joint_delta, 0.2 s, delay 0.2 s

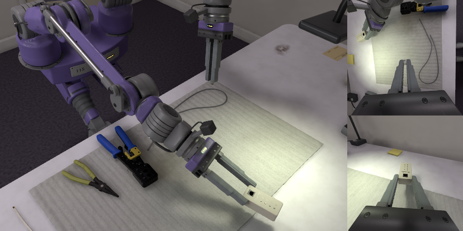R joints 3 59 91 51 21 125, 865 -160 66, 89 23 -40, 24 -97 -1, 37. L joints -12 32 73 12 62 97, 622 -14 173, 25 -28 -93, -97 -2 -25, 7. Torso joints 160. Camera 1064 -558 679, -54 50 -68, 68 73 0

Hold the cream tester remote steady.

R501486471513500490463 L500500500500500500501
